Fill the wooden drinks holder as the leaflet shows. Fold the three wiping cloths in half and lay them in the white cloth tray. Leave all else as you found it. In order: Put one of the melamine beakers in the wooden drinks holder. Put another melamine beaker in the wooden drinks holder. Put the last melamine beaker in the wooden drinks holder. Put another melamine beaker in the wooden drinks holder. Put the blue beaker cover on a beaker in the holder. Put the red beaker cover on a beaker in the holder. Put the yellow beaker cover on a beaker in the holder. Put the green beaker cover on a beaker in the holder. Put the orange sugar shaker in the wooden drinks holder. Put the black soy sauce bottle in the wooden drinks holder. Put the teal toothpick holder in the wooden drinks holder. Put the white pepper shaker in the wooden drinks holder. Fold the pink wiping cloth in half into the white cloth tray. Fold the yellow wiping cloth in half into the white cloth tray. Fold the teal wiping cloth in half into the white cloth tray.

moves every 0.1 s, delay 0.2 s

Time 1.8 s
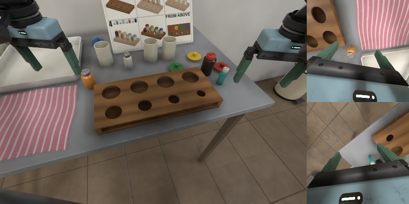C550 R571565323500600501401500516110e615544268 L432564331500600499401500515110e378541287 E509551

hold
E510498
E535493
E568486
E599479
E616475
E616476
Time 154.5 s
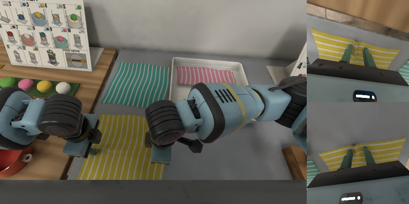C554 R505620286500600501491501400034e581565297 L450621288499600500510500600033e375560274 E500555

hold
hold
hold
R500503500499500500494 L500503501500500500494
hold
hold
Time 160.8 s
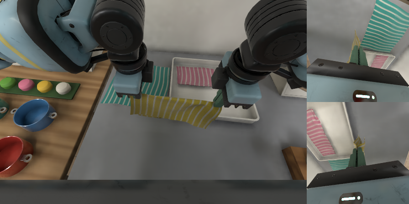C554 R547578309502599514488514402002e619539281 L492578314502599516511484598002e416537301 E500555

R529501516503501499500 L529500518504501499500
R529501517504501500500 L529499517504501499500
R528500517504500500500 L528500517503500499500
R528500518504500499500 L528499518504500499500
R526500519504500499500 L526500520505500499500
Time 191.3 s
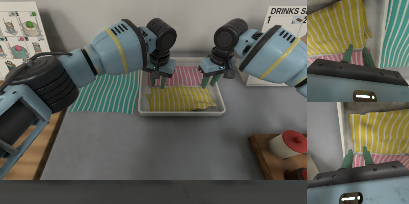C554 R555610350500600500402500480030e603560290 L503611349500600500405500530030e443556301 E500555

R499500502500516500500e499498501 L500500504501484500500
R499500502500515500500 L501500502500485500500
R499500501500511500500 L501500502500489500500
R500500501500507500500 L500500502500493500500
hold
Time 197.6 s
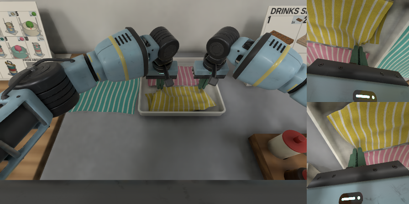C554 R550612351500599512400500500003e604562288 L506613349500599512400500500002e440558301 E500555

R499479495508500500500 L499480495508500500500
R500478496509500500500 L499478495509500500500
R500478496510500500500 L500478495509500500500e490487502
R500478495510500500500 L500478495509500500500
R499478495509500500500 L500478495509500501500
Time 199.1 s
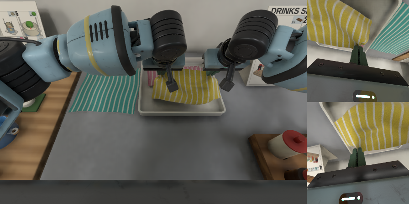C554 R549587346500589546400500500003e615555283 L505588344500589547400500500002e431548303 E500555

R500499500 L500499501
R500495501501500500500 L500495501501500500500
R500490501503500500500 L500490501503500500500
R499482502505500500500 L499482502505500500500
R499476503506500500500 L499476503506500500500
R499474503507500500500 L498473503507500500500e499484501
R499474504507500500500 L498473503507500500500e497483500
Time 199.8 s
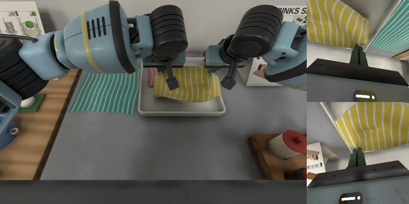C554 R549580347500585552400500500003e615553283 L505581345500585552400500500002e430544303 E500555

R499473505507500500500 L499473504507500500500
R499474506506499500500 L499474505506500500500
R499477508505500500500 L499476508505500501500
R499477510504500500500 L499477510504500501500
R499478511504500500500 L500478511503500500500
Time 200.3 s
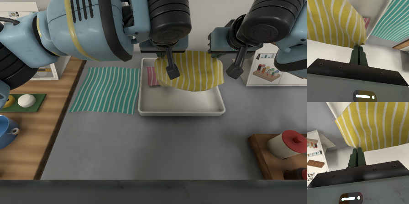C554 R549567349500579561400500500003e614548284 L504568347500579561400500500002e430537303 E500555

R499479512503500500500 L500479511503500500500
R499480512503500500500e495488505 L499479511503500500500
R499482511503500500500 L499482510503500500500e500489499
R499487507 L499487508e500491499
R500492504501500500500 L500492505e500493499
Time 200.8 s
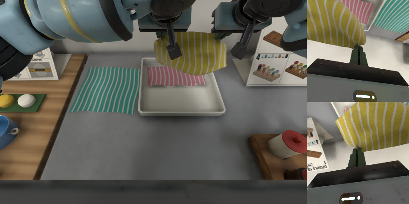C554 R548554356500575566400500500003e612543287 L504555354500575566400500500002e431531303 E500555

R500496502 Le501498500
L500499500
hold
L500499500
hold
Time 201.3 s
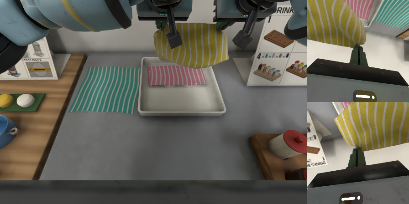C554 R548551357500574567400500500003e611541287 L504552355500574567400500500002e431528302 E500555

hold
hold
hold
hold
hold
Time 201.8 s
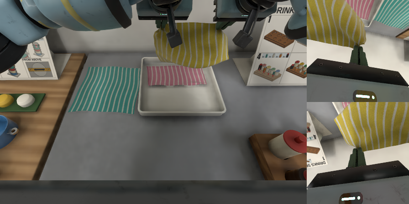C554 R548552357500574567400500500003e611541287 L504552355499574567400500500002e431529302 E500555

hold
R500502499499500500500 L500501499499502500500
R500503498 L501503498497505500500
R500505496498500500500 L501506496495509500500
R500507493497500500500 L501508494493512501500
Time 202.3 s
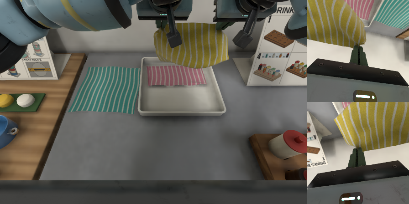C554 R548552356500575566400500500003e611542287 L504553355502576565400500503002e430529302 E500555

R500508492497500500500 L501509492492514501500
R500509492497500500500 L501509492492514501500
R500509492497500500500 L501510492492515502500
R500509492497500500500 L501509492492515503500
R500509492496500500500 L500509492492515503500e495500499
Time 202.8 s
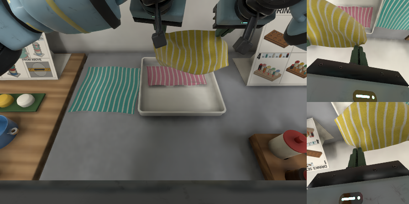C554 R548556353500578563400500500003e612543286 L504557351514583553403500526002e425533302 E500555

R500509492496500500500 L500509492492515503500e498501500
R500509492497500500500 L500509492492514504500e500503500
R501510492497500500500 L500511492492514505500
R501507492497500500500 L500508492493515505500
R500510491496500500500 L499510491493515505500
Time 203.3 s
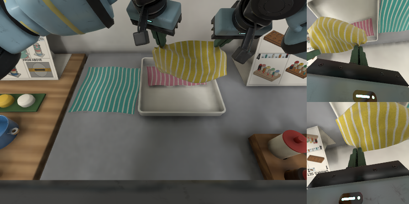C554 R548562348500582558400500500003e613545285 L505563347521591535414500552002e425535302 E500555

R500509492496500500500 L499508492493514506500
R500508492497500500500 L499508492494514506500
R500508492497500500500 L499508492494514506500
R500508493497500500500 L498508493495513506500
R500506495498500500500 L498506495497510505500
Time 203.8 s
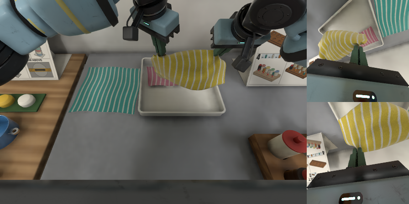C554 R548567344500585552400500500003e614547285 L504568342518597515434500575002e427536303 E500555

R501504497498500500500 L498504497498506504500
R501502498
R501500500500500499500
hold
hold
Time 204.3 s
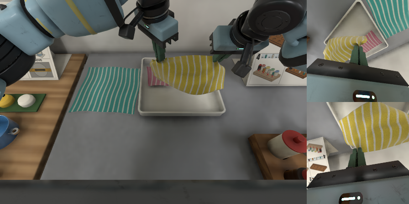C554 R548569342499587550400499500003e614548284 L504570340515598510442500582002e429536303 E500555

R501500500
hold
hold
hold
hold
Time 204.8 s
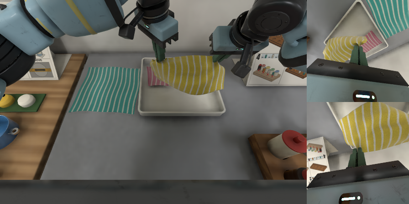C554 R548569342499587550400500499003e614548284 L504570340515598510443500582002e429536303 E500555

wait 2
R498500500 L497500500500498500500
R495500501 L493500500501495499500
R490500501 L488500501502490498500
R485500501 L484500501503486497500
R483500501499500500500 L482501501503484496500e478501497
R482500501 L482501501504484496500
R482501500e487496509 L482500501504484496500
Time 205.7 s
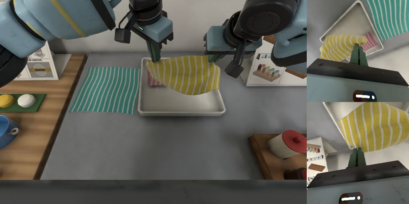C554 R542569342500587549400500500003e609548288 L497570340516597517427500569002e421538302 E500555

R482501501 L482500501504483497500
R482501501499500500500 L481501501505483497500
R481501501 L481501501505484497500
R481500501 L481501501504484498500
R482500500 L481501501504483498500
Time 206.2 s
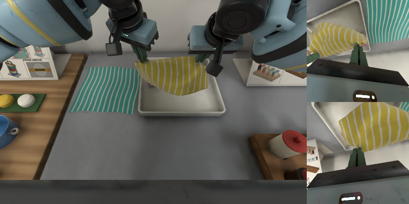C554 R533570343500588548400500500003e601547293 L488571341515594530411500545002e410539299 E500555

R482501500 L481501501505483499500
R481501500499500500500 L481500501506483499500
R482501501 L481501501505484499500
R484503501 L483502500505486499500
R489506499 L488505499504489500500e493500497
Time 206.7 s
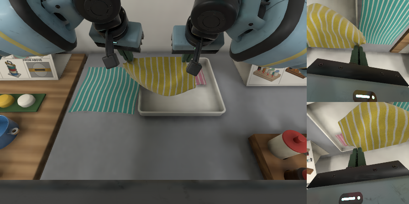C554 R522570343500588547400500500003e592547297 L478571341506591542401500515002e403540297 E500555

R495508498 L494508498502492500500e498501499
R500511497 L499511498e500504500
R503514496 L503514497
R505514496 L504514496
R506513496 L506514496
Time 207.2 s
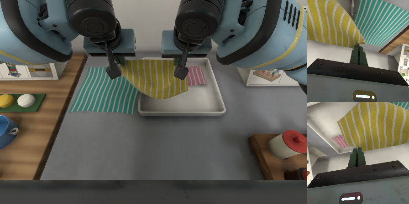C554 R518575342500588547400500500003e590550298 L473575340500589546400500500002e401542296 E500555

R509512496 L510512496
R514510497e515502493 L515510496
R519508497 L518508497
R521507496 L520507497
R521507496 L521507497
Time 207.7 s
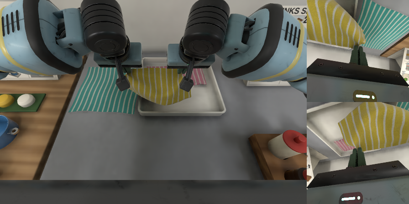C554 R524581340500588548400500500003e597553294 L479582338500589546400500500002e406545298 E500555

R521506497 L521506497
R521506497 L521506497
R521506497 L521506496
R521506497 L521506496e520499505
R521506497 L521506497
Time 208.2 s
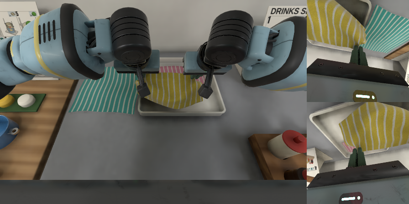C554 R536585338500588547400500500003e608555288 L490585337500589546400500500002e417548301 E500555

R520506497 L520506497
R518505497 L519506497
R513504498499501500500e511497491 L514504498
R509503499 L508503499
R504501499500500499500 L504501499
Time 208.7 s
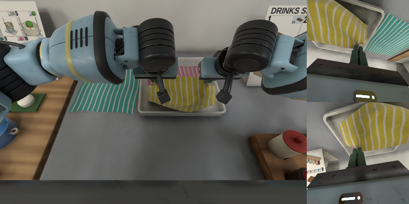C554 R546588336500588547400500500003e616556281 L501588335500589546400500500002e426548302 E500555

R501501499
R500500500 L500500500
hold
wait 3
R500502502 L500502502
R500505504499500500500 L500504504
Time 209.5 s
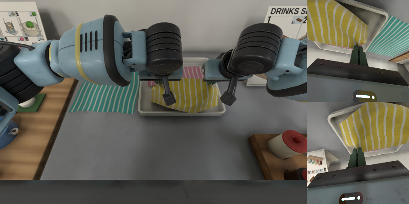C554 R548589336501588547400501500003e617556281 L503589335500589546400500500002e427549303 E500555

R499509508498500501500 L500508508498500500500
R499511511497500501500 L500512511497500500500
R499515514496500500500 L500515514497499500500
R499517515496500500500 L500517515497499500500
R500519515496500500500 L500518515496500500500
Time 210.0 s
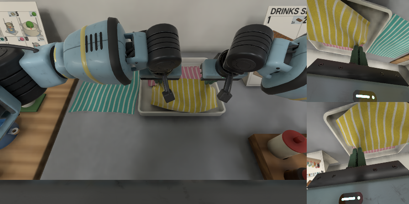C554 R548595342500591542400500500003e615558282 L503595340499591542400500499002e428551302 E500555

R500519514496499500500 L500519514496500500500
R500520513496499500500 L500520514496500500500
R500520512495500500500 L500520513495500500500
R499521511495500500500 L500520512495500500500
R499521511495500500500 L500520512495500499500
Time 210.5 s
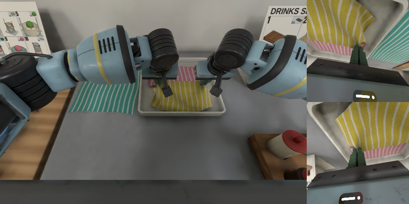C554 R548606350500594534400500500003e610562285 L503606348499594534400499500002e432556302 E500555

R500519509495500500500 L500519509495500500500e507504499
R500516507496500500500 L500517507496500500500
R500512505497500500500 L499511505497500500500
R500507503e497499503 L500507503
R500503501 L500503502
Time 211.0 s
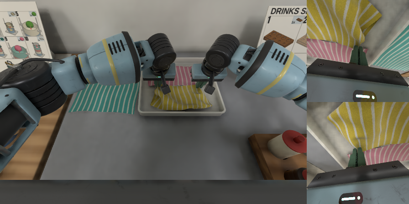C554 R547614353500596526400500499003e605565287 L503615352500596527400500500002e435559301 E500555

hold
hold
hold
L502500500
R500501501 L505500499
R501502501499500500500 L509500498
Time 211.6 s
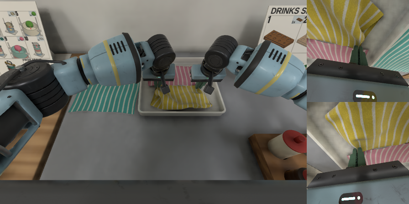C554 R548615354500596526400500500003e605564287 L503615352500596527400500500002e436559301 E500555

R501502500 L511501498499499500500
R501502500 L512501498
R501502500 L512501498
R501502500500501500500 L510501499
R501501500 L507501499
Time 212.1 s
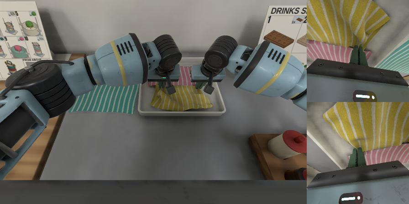C554 R548616354500597525400500500003e605564287 L509616351499597526400500499002e442559301 E500555

hold
L501500500
hold
hold
L500503500
L500507500500501499500
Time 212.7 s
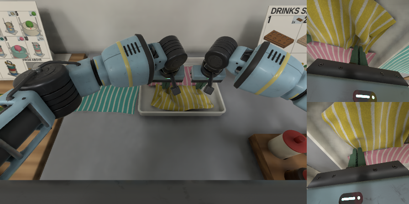C554 R548616354500597525400500500003e605564287 L511616351500597526400500499002e444559301 E500555

hold
L500502500
hold
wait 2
L500501500
L500502500
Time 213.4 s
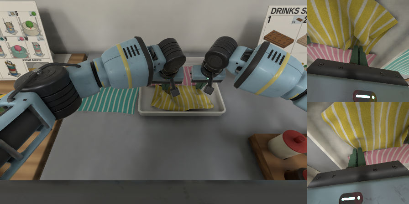C554 R548616354500597525400500500003e605564287 L511618351501597526400501500002e443561300 E500555

L500502500
L500502501
L500502501
hold
L500501500
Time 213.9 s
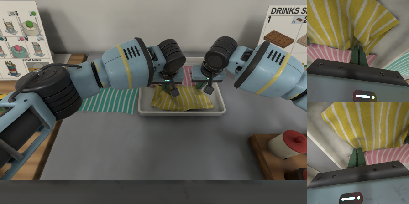C554 R548616354500597525400500500003e605564287 L511619351501597526400501500002e444561300 E500555

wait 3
L499501500
L497501500
L495502501
L494502501
L493501500
L492502500
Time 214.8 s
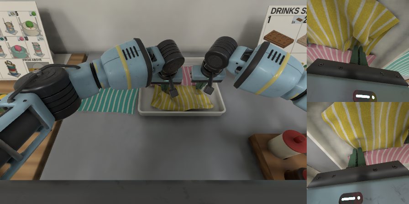C554 R548616354500597525400500500003e605564287 L510619352501597526400501500002e442561300 E500555

L492502501
L493502501
L493502501
L492502500
L493502500
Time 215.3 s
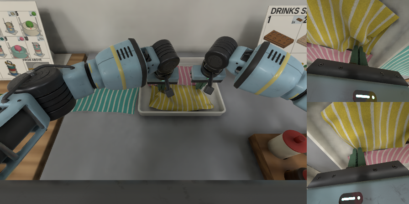C554 R548616354500597525400500500003e605564287 L506619352501597526400501500002e439562300 E500555

L494502501
L495502501
hold
L498502500
hold
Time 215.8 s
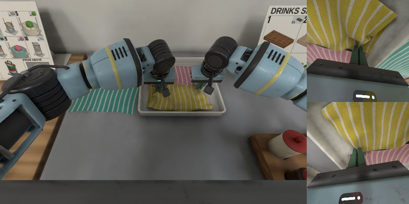C554 R548616354500597525400500500003e605564287 L503619352501597526400501500002e436562300 E500555

hold
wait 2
L499502501
R500501500 L499500502500500501500
L499497503
R500501500 L499495503
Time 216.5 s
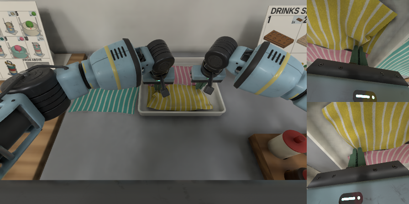C554 R548616354500597525400500500003e605565287 L503619352500597526400500500002e436562300 E500555

R500501500500499500514 L499493503500499500514
R501501500501499500504 L499494503500499500505
R502500500501500499511 L498495502500500500509
R504500500 L496498501
R506500500500500500525 L494500501500500500519
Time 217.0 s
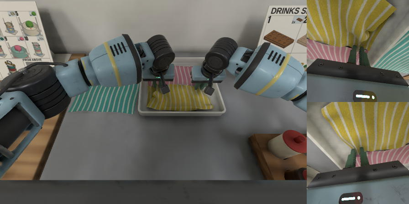C554 R549616354500597526400500500004e605565287 L502616353500597526400500500010e436560301 E500555

R507500500 L493500500
R507500500500500500540 L493500499500500500517
R507500500500500500540 L493500500
R506501500500500500530 L494501500
L497500500
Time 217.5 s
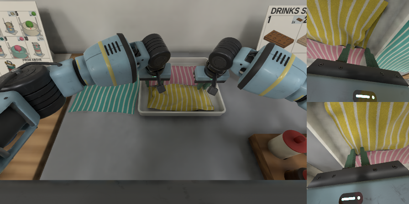C554 R552616354500596526400500500030e607564285 L499616353500597526400500500046e433561301 E500555

R501500500 L499500500
hold
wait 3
L502502500500500500493
L505503501
L507504501500500500493
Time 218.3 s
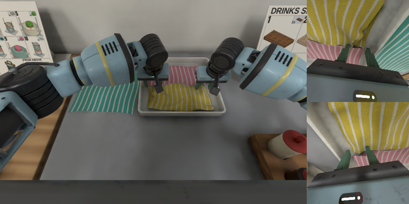C554 R553616354500596526400500500046e608564285 L498616353500597526400500500042e432561301 E500555

L507503501500500500493
L506502500500500500493
L506500500500500500493
L504500500500500500493
L502500500500500500493
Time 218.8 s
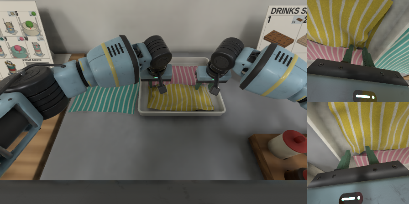C554 R553616354500596526400500500046e608564285 L501617354500597526400500500025e436561300 E500555

L500500500500500500493
L500500500500500500493
L499500500500500500495
L500500500500500500496
L500500500500500500497
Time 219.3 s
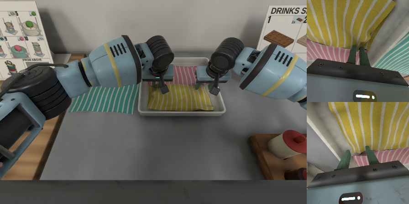C554 R553616354500596526400500500046e608564285 L502617354500597526400500500008e436561301 E500555

hold
L500500500500500500497
hold
L499500500
L497499500500500500504
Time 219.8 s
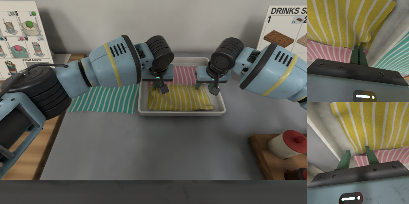C554 R553616354500596526400500500046e608564285 L502617354500597526400500500002e437561301 E500555

L494498500
L492497500
L490497500
L489498500e489496500
L490499501
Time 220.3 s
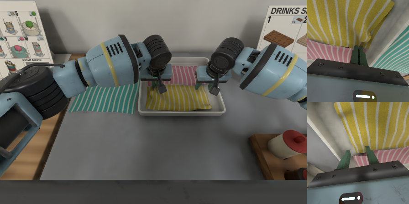C554 R553616354500596526400500500046e608564285 L499616353500597526400500500002e433561300 E500555

L492500500
L494501499
hold
hold
hold
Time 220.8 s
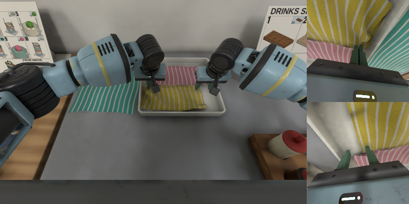C554 R553617354500596526400500500046e608565285 L495616354500597526400500500002e429561300 E500555

L501497500501500500500
L502494500502500500500
L502490500503500500500
L503487499503501500500
L504486498503501500500
L504487498504500500500
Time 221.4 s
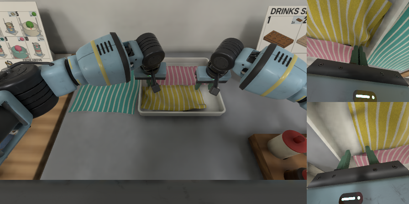C554 R553617354500596526400500500046e608565285 L496613353500596529400500500002e429559301 E500555

L503490499504499500500
L503493499503500500540
L502496500501500500540
L501498500500500500540
L500500500500500500531
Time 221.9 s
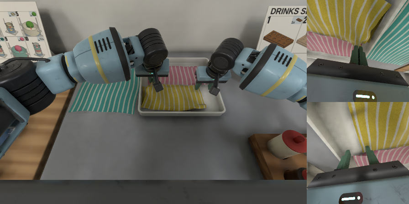C554 R553617354500596526400500500046e608565285 L498607353500594535400500500019e429557301 E500555

hold
hold
hold
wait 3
R500496499499499500500 L498498500499502500500
R498490498499498500500 L496496499499504500497
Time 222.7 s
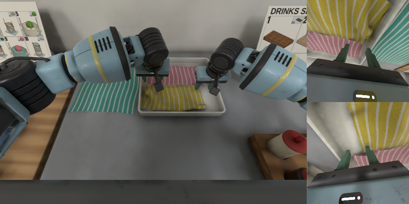C554 R553617354500596526400500500046e608565285 L498607353500594535400500500050e429557301 E500555

R496482497499496500500 L492492499498507500500
R494477496499494500500 L489490499496511500500
R491475496499492500500 L485489500495514500500
R488477497498490500500 L484491500495515501500e483491499
R484484499497487500500 L483493501496516501500e484491499
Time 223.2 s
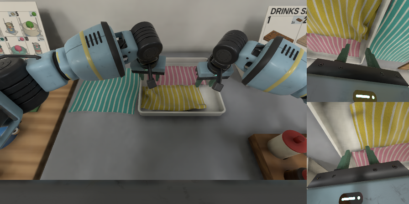C554 R550607352498597524400500490046e608561286 L493603352505596529401500517047e422555301 E500555

R481492500497485500500 L483497502497517501497
R479496501497485500500 L483499502497517502500
R479499501497485499497 L482500502497516502497
R479500501498484499497 L482500503497516502500
R479499501498484499500e483496510 L482500503497516502500
